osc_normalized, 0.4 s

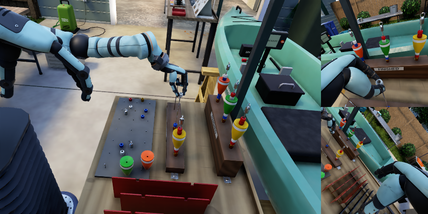R 408 -229 446, 0 0 -100, 100 0 0, 81, tips 13 -10 103, 18 89 104, 3 90 105. L 698 94 204, 18 -47 -87, -94 -35 0, 4, tips 13 -26 104, 13 -48 106, 6 -38 53. Base. Camera 515 -477 616, 15 76 -63, 99 -14 7

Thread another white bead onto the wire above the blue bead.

[-0.001, 0.002, 0.001, 0.000, 0.000, 0.000, -1.00, 0.000, 0.000, 0.000, 0.000, 0.000, 0.000, 0.000, 0.000, 0.000, -0.002, -0.003, -0.309, 0.000, 0.000, 0.000, 1.00, 0.000, 0.000, 0.000, 0.000, 0.000, 0.000, 0.000, 0.000, 0.000, 0.000, 0.000, 0.000]
